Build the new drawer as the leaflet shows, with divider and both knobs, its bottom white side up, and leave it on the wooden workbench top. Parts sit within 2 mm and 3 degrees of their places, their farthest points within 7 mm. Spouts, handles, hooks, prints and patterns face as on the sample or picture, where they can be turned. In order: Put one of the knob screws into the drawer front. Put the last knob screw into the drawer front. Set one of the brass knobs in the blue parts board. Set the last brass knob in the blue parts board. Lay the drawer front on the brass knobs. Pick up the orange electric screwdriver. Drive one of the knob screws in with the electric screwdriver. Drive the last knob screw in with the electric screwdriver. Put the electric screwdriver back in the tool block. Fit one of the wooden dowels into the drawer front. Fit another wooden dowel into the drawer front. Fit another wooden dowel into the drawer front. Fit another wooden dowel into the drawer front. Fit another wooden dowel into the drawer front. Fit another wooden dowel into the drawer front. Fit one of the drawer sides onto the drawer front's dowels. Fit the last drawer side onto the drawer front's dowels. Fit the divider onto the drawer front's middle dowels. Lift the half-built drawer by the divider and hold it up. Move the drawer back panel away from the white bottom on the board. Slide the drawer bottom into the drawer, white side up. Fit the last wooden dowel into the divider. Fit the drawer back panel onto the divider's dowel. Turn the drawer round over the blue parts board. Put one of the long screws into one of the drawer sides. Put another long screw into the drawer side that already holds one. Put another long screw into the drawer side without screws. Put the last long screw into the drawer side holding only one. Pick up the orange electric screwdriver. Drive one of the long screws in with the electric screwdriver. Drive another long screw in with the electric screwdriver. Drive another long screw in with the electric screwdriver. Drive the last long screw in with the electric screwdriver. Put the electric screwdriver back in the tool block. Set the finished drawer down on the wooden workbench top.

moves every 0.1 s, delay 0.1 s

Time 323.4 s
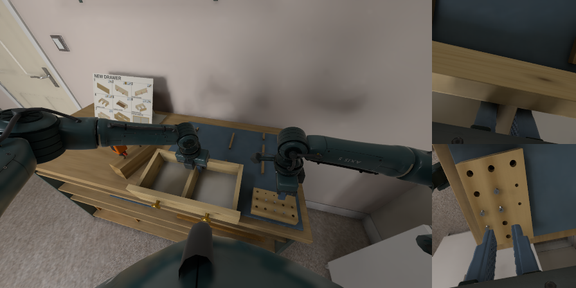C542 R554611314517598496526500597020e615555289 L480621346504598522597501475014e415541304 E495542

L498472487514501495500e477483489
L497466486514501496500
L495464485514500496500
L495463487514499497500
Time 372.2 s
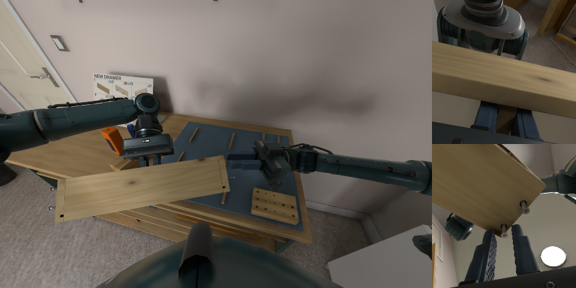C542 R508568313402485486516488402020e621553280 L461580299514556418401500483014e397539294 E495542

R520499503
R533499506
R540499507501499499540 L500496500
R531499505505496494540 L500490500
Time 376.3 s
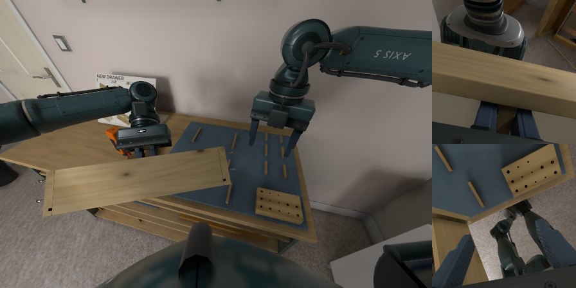C542 R533564320497600495588500453075e606514296 L461572299514556418401500483014e398535294 E495542

B502532500
B502532500
B501530500
B501526500
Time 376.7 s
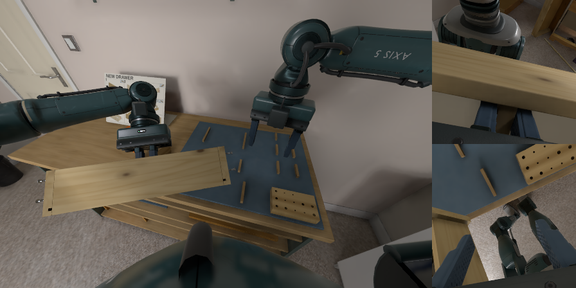C542 R533564320497600495588500453075e607514296 L461573299514556418402500483014e398535294 E495542

B501521500
B501515500
B500507500
B500504500
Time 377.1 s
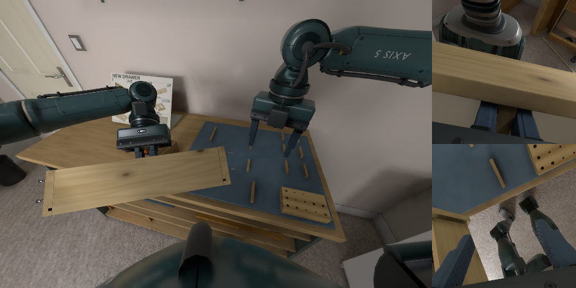C542 R533564320498600495588500453075e606514296 L461573299514556418402500483014e397535294 E495542

B500508500
B501516500
B501523500
L498498501501500500500 B502528500
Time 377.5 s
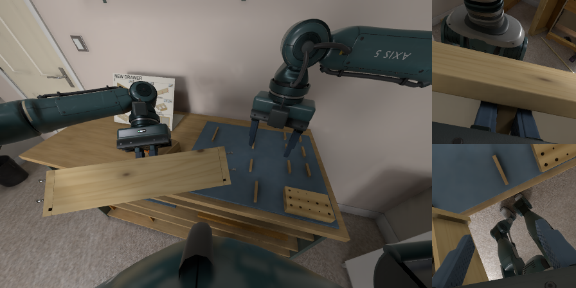C542 R533564320497600495588500453075e606514296 L461572299514556418401500483014e397535294 E495542

B502532500
B502533500
L499498500 B501532501
B501528501
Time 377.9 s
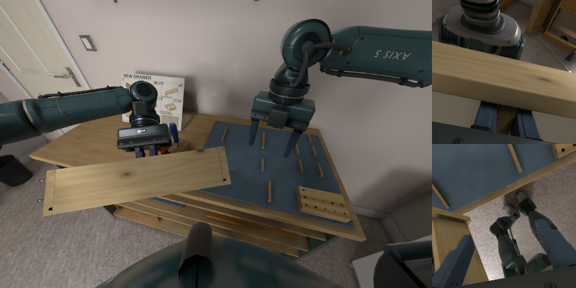C542 R533564320497600495588500453075e607514296 L461572299514556418401500483014e399535294 E495542

B501522500
B501516500
B500508500
B500504500
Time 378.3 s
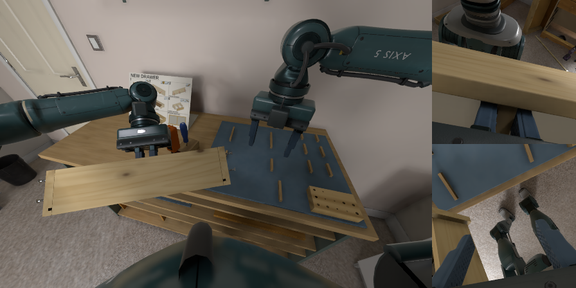C542 R533564320497600495588500453075e606514296 L461573299514556418401500483014e397535294 E495542

B500507500
B501514500
B501522500
B501528500
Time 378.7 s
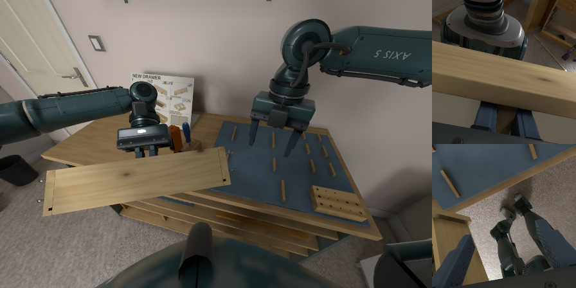C542 R533564320497600495588500453075e606514296 L461572298514556418401500483014e397535294 E495542

B502532500
B502533500
B501531500
B501529500
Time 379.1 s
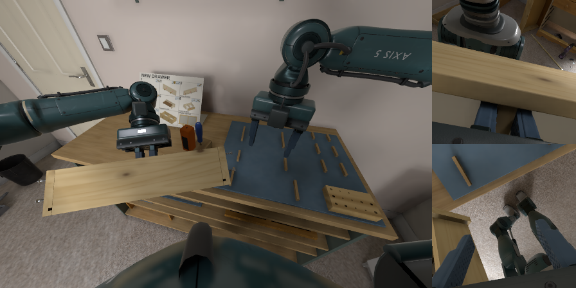C542 R533564320497600495588500453075e607514296 L461573298514556418401500483014e398535294 E495542

B501524500
B501517500
B501510500
B500504500
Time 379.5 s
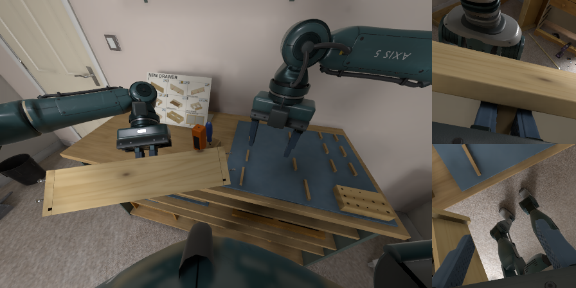C542 R533564320498600495588500453075e606514296 L461573299514556418401500483014e397535294 E495542

B500505500
B501512500
B501521500
B501527500
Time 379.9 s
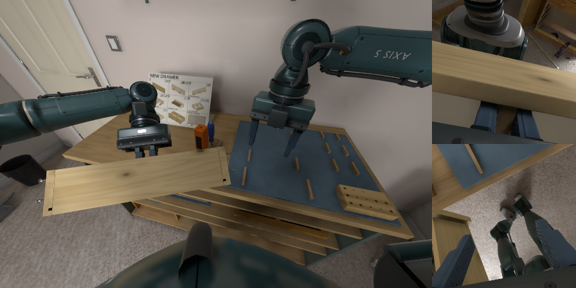C542 R533564320497600495588500453075e605514296 L461572299514556418401500483014e397535294 E495542

B501531500
B502533500
B502532500
B502529500
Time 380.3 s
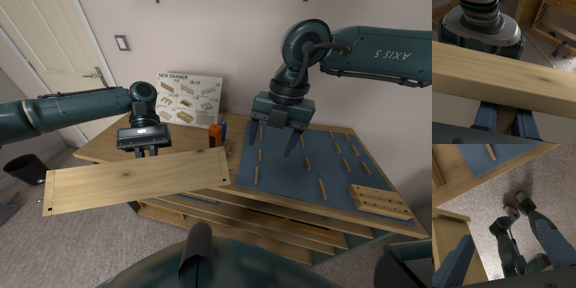C542 R533564320497600495588500453075e607514296 L461572299514556418401500483014e398535294 E495542

B501525500
B501519500
B500512500
B501505500
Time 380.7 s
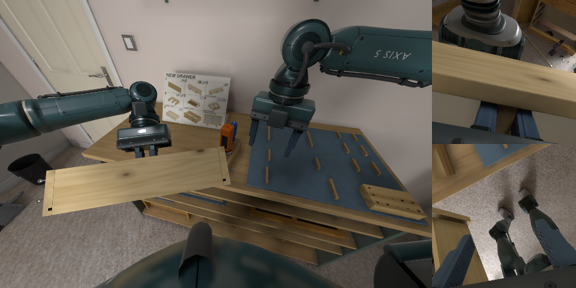C542 R533564320498600495588500453075e606514296 L461573299514556418401500483014e398535294 E495542

B508506500
B520513500
B531521500
B538527500
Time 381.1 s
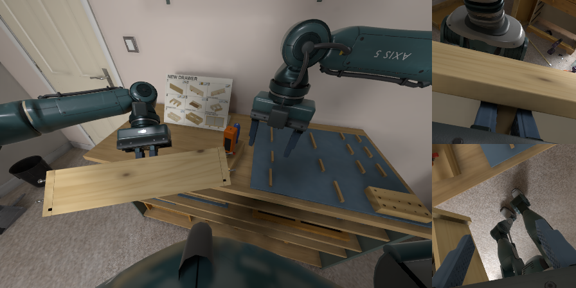C542 R533564320497600495588500453075e605514295 L461572299514556418401500483014e397535293 E495542

B541529500
B538527500
B530521500
B518512500
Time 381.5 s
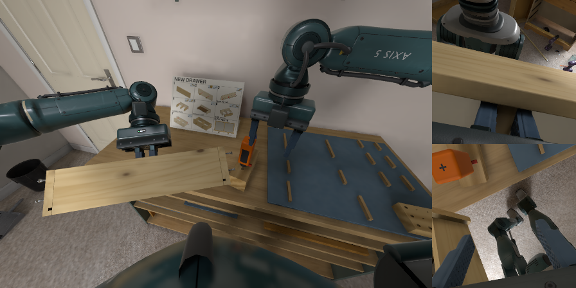C542 R533564319497600495588500453075e607514294 L461573298514556418401500483014e398535292 E495542

B509504500
B513499500
B527497500
B542497500
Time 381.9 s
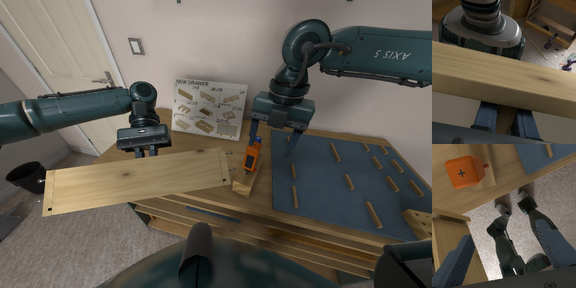C542 R533564320497600495588500453075e604514296 L461572299514556418401500483014e396535294 E495542

B549498500
B545499500
B532499500
R500498496 B515500500
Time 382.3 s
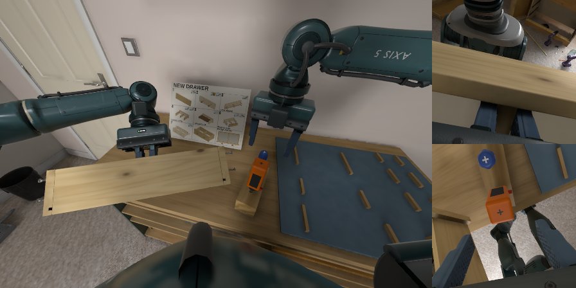C543 R533564319497600495588500453075e605514293 L461573298514556418401500483014e397535291 E495542

hold
hold
hold
hold
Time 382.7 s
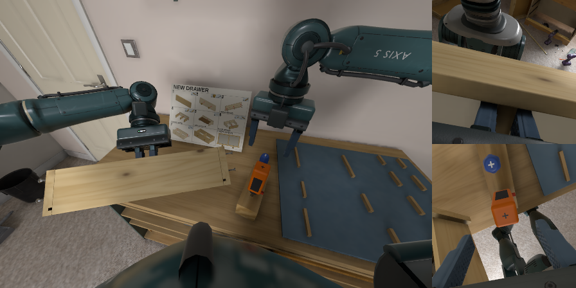C542 R533564320497600495588500453075e605514296 L461572299514556418401500483014e397535295 E495542

hold
hold
hold
R500509499
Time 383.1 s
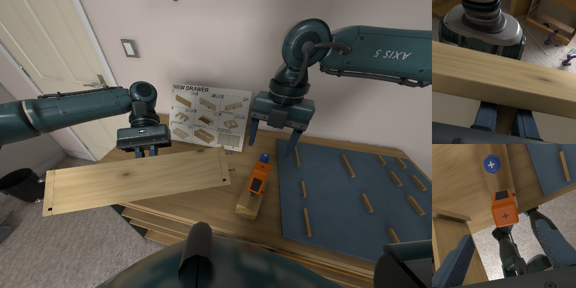C542 R533564320497600495588500453075e605514296 L461572299514556418401500483014e397535294 E495542

R500519499
R500523499
R499521499
R500513499
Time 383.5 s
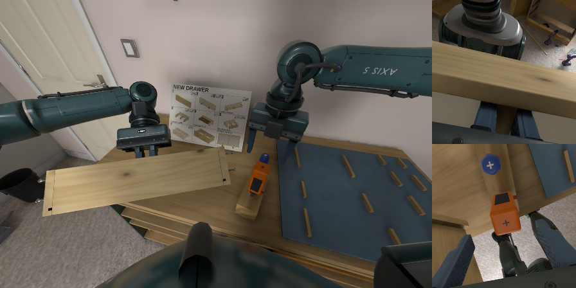C542 R533572319497600495588500453075e605517297 L461572299514556418401500483014e396535294 E495542

hold
hold
hold
R500507500501500501500
R500515500502500501500
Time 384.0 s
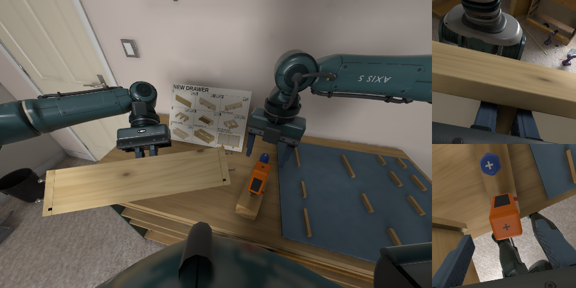C542 R533574319497600495588500453075e605518297 L461572299514556418401500483014e397535294 E495542

R501521499501500501500
R501524499501500501500
R500526499
R500526500
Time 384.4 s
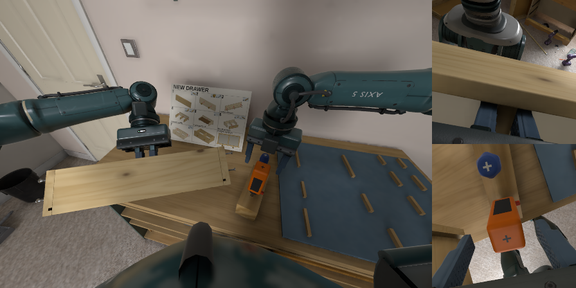C542 R533582319496600497588502453075e606522297 L461572299514556418401500483014e397535294 E495542

R500525500
R500524499e498507503
R500521499
R500517500
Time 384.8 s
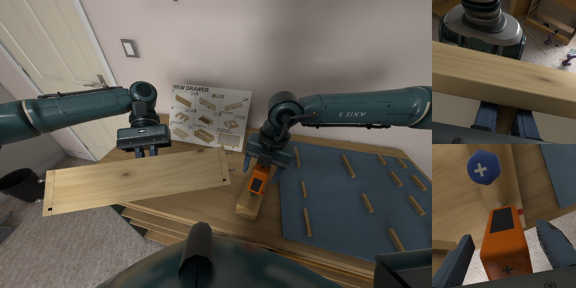C542 R533594319496600497588502453075e606527299 L461572299514556418401500483014e396535294 E495542

R500510500
hold
hold
R501499500500500501460
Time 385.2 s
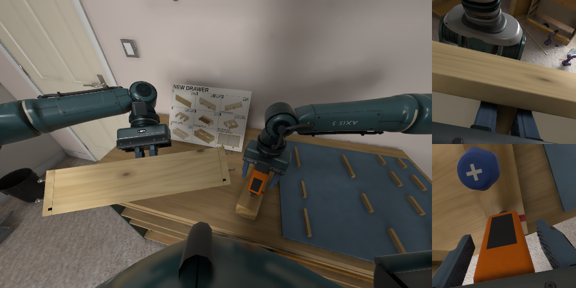C542 R533599319496600497588502453075e606529300 L461572299514556418401500483014e397535294 E495542

R501500500500500501460
R500500499500500500460
R500500499500500500460
R500499500500500500460
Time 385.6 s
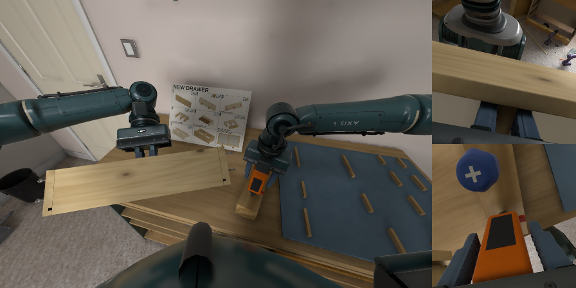C542 R533599319495600497588503453056e606529299 L461572299514556418401500483014e396535294 E495542

R500499500500500500460
R500499500500500500490
R500499500500500500490
R500499499500500500490
hold
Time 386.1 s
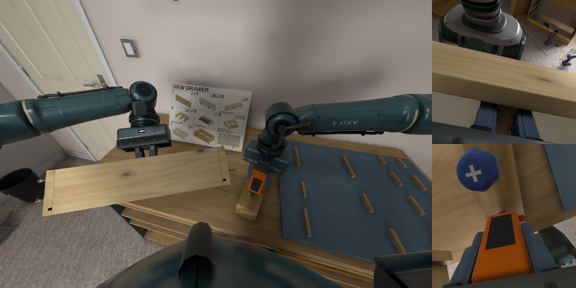C542 R533599319496600497588502453042e606529299 L461572299514556418401500483014e397535294 E495542

hold
hold
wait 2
R500490500
R501479500
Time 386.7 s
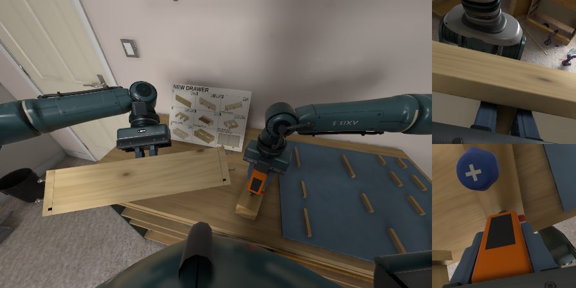C542 R533598319496600496588502453042e606529299 L461572299514556418401500483014e396535294 E495542

R501467499
R501458499501499500500
R502458499502498503500
R503464500502497506500
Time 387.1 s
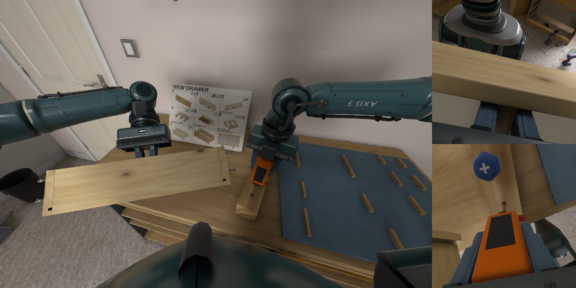C542 R533583319495600497589503454042e607524297 L461572299514556418401500483014e397535294 E495542

R505477501503495510500e519499481
R506489502505492514500e525506475
R507494502506491517500
R507494502505492517500
